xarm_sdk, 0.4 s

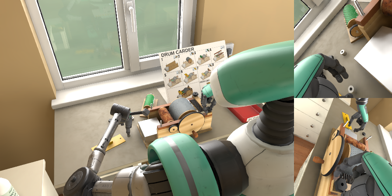R 472 -165 986, -1 -1 -100, 26 96 -1, 7, tips -2 32 124, 32 64 126, 7 44 71, -10 41 64, -21 40 58. L 570 204 895, 0 3 -100, -96 27 1, 30, tips 15 -25 124, 23 -69 125, 6 -69 125, -10 -40 66, -21 -39 60. Base. Camera -215 330 1655, 77 -23 -59, -32 -95 -5
right.set_servo_cartesian([471.9, -164.9, 986.3, -179.5, -0.4, 164.7])
right.set_gripper_position(65)
right.move_thumb(-2.1, 31.8, 124.5)
right.move_index(31.6, 63.9, 125.7)
right.move_middle(6.7, 44.4, 71.3)
right.move_ring(-9.7, 40.7, 64.3)
right.move_little(-21.2, 40.5, 57.5)
left.set_servo_cartesian([570.1, 203.7, 895.4, 179.4, 1.4, -105.4])
left.set_gripper_position(263)
left.move_thumb(15.2, -24.5, 124.3)
left.move_index(23.4, -69.3, 125.2)
left.move_middle(6.3, -69.2, 125.0)
left.move_ring(-10.1, -40.1, 65.8)
left.move_little(-21.5, -39.0, 59.7)
base.move(0.0, 0.0, 0.0)

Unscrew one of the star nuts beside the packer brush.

right.set_servo_cartesian([471.8, -165.1, 986.5, -179.5, -0.4, 164.7])
right.set_gripper_position(132)
right.move_thumb(16.8, 28.1, 123.9)
right.move_index(14.6, 67.6, 125.1)
right.move_middle(6.7, 44.5, 70.7)
right.move_ring(-9.8, 40.7, 64.0)
right.move_little(-21.0, 40.5, 57.5)
left.set_servo_cartesian([570.0, 203.6, 895.5, 179.4, 1.4, -105.4])
left.set_gripper_position(262)
left.move_thumb(15.4, -24.6, 124.3)
left.move_index(23.4, -68.9, 125.2)
left.move_middle(6.3, -69.3, 124.9)
left.move_ring(-10.2, -40.3, 65.5)
left.move_little(-21.2, -39.1, 59.7)
